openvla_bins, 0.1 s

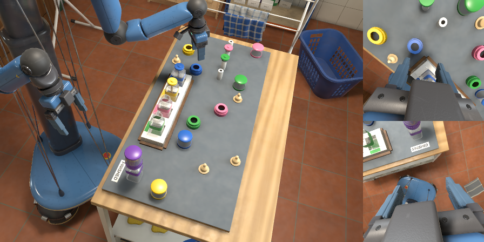R -342 -6 1064, 23 68 69, -40 72 -57, 94. L 70 -289 1414, 6 56 83, 32 77 -55, 58. Base. Camera 1950, 7 -60 -80

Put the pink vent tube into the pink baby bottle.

128 128 128 128 128 128 255 142 121 139 128 125 126 158 128 128 128
